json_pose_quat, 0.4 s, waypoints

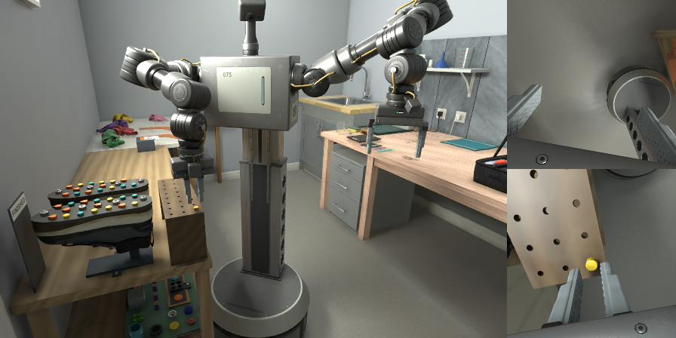R 545 2 195, 1 0 -100, -64 77 0, 22. L 366 516 328, 0 0 -100, 0 -100 0, 110. Base. Camera 1236 421 569, -89 -31 -34, -33 95 -1
{"right": {"position": [0.545, 0.002, 0.195], "rotation": [0.004, -0.338, 0.941, 0.001], "gripper": 0.022}, "left": {"position": [0.366, 0.516, 0.328], "rotation": [0.000, 1.000, 0.000, 0.000], "gripper": 0.110}, "base": [0.000, 0.000, 0.000]}

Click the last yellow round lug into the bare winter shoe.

{"right": {"position": [0.544, 0.002, 0.173], "rotation": [0.003, -0.334, 0.943, 0.001]}}
